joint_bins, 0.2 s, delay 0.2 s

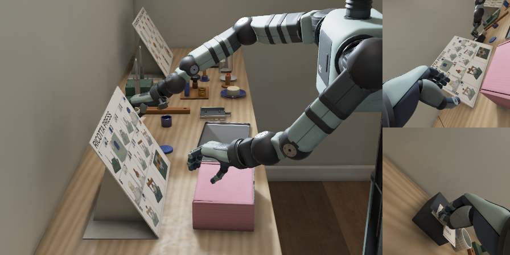R joints 81 41 69 68 16 30 -62, 690 -317 939, 32 -7 -95, 93 -19 32, 0, tips 13 37 103, 18 43 106, 3 44 105, -11 39 102. L joints 155 65 -22 126 -29 1 -97, 442 274 1044, 39 -27 -88, -72 51 -47, 40, tips 13 -13 105, 17 -65 106, 4 -66 105, -10 -66 102. Torso joints 839. Base. Camera 432 1427 1638, 3 -92 -39, -100 -3 -2

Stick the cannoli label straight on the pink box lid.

132 128 129 129 135 128 130 1 128 128 128 128 128 128 128 128 128 128 128 128 129 128 126 128 127 128 128 127 128 128 128 128 128 128 128 128 128 128 128 128 128 128 128 128
